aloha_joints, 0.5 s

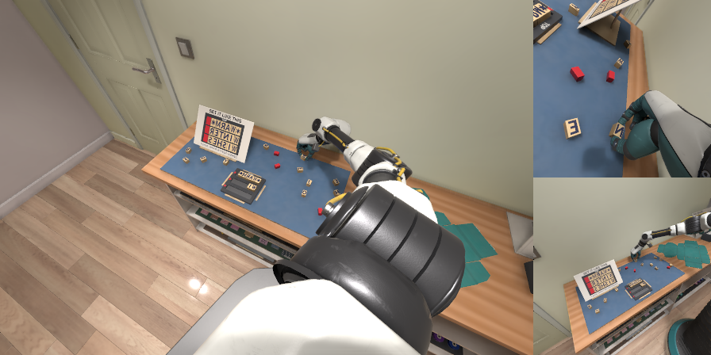R joints 5 57 55 84 -45 -42, 367 -659 32, 0 0 -100, 100 0 0, 11, tips 15 29 124, 15 66 126, 6 43 74, -10 40 66, -21 39 59. Torso joints 416. Base. Head -47 52. Camera 44 -62 726, 41 -45 -79, -73 -68 0
[0.089, 0.989, 0.962, 1.459, -0.791, -0.741, 0.11, 0.015, 0.029, 0.124, 0.015, 0.066, 0.126, 0.006, 0.043, 0.074, -0.010, 0.040, 0.066, -0.021, 0.039, 0.059, 0.416, 0.000, 0.000, 0.000, -0.821, 0.909]

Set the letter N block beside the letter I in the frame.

[0.048, 1.018, 1.013, 1.471, -0.780, -0.699, 0.00, 0.017, 0.046, 0.119, 0.018, 0.048, 0.120, 0.006, 0.043, 0.072, -0.010, 0.040, 0.063, -0.021, 0.039, 0.057, 0.416, 0.000, 0.000, 0.000, -0.820, 0.909]
